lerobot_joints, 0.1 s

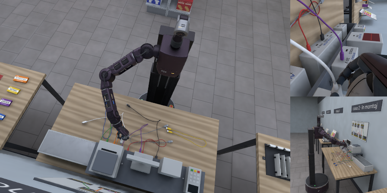R joints 51 53 -72 83 103 -22 -101, 588 -204 1000, 72 -3 -69, 4 100 0, 7, tips 14 24 92, 15 49 93, 6 38 52, -9 37 46, -19 36 42. Torso joints 834. Base. Camera 800 -71 2210, -43 -4 -90, -22 97 6
{"j1.pos": 50.7, "j2.pos": 52.7, "j3.pos": -71.9, "j4.pos": 82.5, "j5.pos": 103.4, "j6.pos": -21.7, "j7.pos": -101.4, "grip.pos": 8, "thumb_x.pos": 14.3, "thumb_y.pos": 24.1, "thumb_z.pos": 91.6, "index_x.pos": 15.5, "index_y.pos": 48.6, "index_z.pos": 92.9, "middle_x.pos": 5.6, "middle_y.pos": 38.1, "middle_z.pos": 51.6, "ring_x.pos": -8.6, "ring_y.pos": 36.5, "ring_z.pos": 46.1, "little_x.pos": -18.7, "little_y.pos": 35.8, "little_z.pos": 41.7, "t1.pos": 833.7, "forward.pos": 0.0, "left.pos": 0.0, "turn_left.pos": 0.0}

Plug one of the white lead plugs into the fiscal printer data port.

{"j1.pos": 50.6, "j2.pos": 53.1, "j3.pos": -72.0, "j4.pos": 83.1, "j5.pos": 103.2, "j6.pos": -21.4, "j7.pos": -101.0, "grip.pos": 0, "thumb_x.pos": 13.5, "thumb_y.pos": 31.2, "thumb_z.pos": 86.8, "index_x.pos": 18.5, "index_y.pos": 33.6, "index_z.pos": 82.9, "middle_x.pos": 5.6, "middle_y.pos": 38.1, "middle_z.pos": 52.6, "ring_x.pos": -9.1, "ring_y.pos": 36.0, "ring_z.pos": 46.5, "little_x.pos": -18.7, "little_y.pos": 34.8, "little_z.pos": 42.6, "t1.pos": 833.7, "forward.pos": -0.1, "left.pos": 0.1, "turn_left.pos": 0.0}
